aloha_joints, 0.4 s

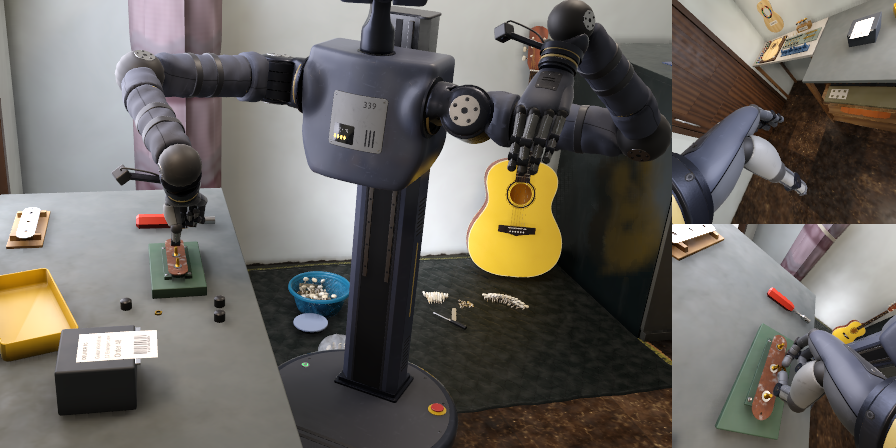R joints 99 28 -112 86 113 -108 -158, 475 -199 70, 0 0 -100, -83 -55 0, 2, tips 18 34 107, 18 56 108, 6 45 62, -10 42 56, -22 42 51. L joints 22 92 26 118 97 -99 29, 374 410 346, 0 0 -100, -100 0 0, 96, tips 15 12 123, 21 -106 124, 4 -106 125, -13 -107 122, -28 -104 102. Torso joints 588. Camera 1607 669 740, -83 -39 -40, -45 89 6
[0.386, 1.599, 0.458, 2.052, 1.689, -1.734, 0.501, 1.00, 0.015, 0.012, 0.123, 0.021, -0.106, 0.124, 0.004, -0.106, 0.125, -0.013, -0.107, 0.122, -0.028, -0.104, 0.102, 1.732, 0.487, -1.947, 1.504, 1.979, -1.885, -2.757, 0.02, 0.018, 0.034, 0.107, 0.018, 0.056, 0.108, 0.006, 0.045, 0.062, -0.010, 0.042, 0.056, -0.022, 0.042, 0.051, 0.588]

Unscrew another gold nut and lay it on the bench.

[0.386, 1.604, 0.458, 2.052, 1.692, -1.731, 0.502, 1.00, 0.015, 0.012, 0.123, 0.021, -0.106, 0.124, 0.004, -0.106, 0.125, -0.013, -0.107, 0.122, -0.028, -0.104, 0.102, 1.681, 0.424, -1.908, 1.190, 2.238, -1.794, -2.334, 0.00, 0.018, 0.040, 0.103, 0.020, 0.050, 0.105, 0.006, 0.045, 0.063, -0.011, 0.042, 0.056, -0.021, 0.042, 0.050, 0.587]
